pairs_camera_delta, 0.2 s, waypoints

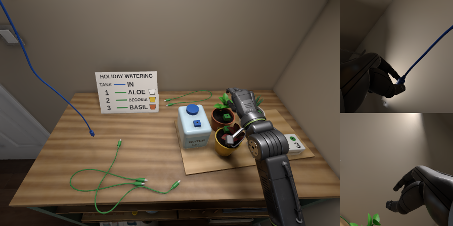R 203 -55 535, -5 -27 96, -21 -94 -27, 15, tips 12 20 105, 13 58 105, 5 37 62, -8 34 56, -18 33 50. L -302 -301 178, -31 -75 58, -95 23 -21, 3, tips 13 -28 105, 13 -50 106, 6 -37 57, -9 -35 50, -18 -34 45. Base. Head -1 48. Camera 609, 0 -67 -74

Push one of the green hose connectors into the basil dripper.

R: position x=-1 y=+0 z=-1 grip=-1 thumb thumb_x=+0 thumb_y=+0 thumb_z=+0 index index_x=+0 index_y=+0 index_z=+0 middle middle_x=+0 middle_y=+0 middle_z=-1 little little_x=+0 little_y=+0 little_z=-1 | L: rotation rx=+0.0 ry=+0.1 rz=+0.0 grip=-3 thumb thumb_x=+0 thumb_y=-9 thumb_z=-2 index index_x=+1 index_y=+7 index_z=-2 middle middle_x=+0 middle_y=+0 middle_z=+0 ring ring_x=+0 ring_y=+0 ring_z=+0 little little_x=+0 little_y=+0 little_z=+1 | base forward=+0 left=+0 turn_left=+0.0
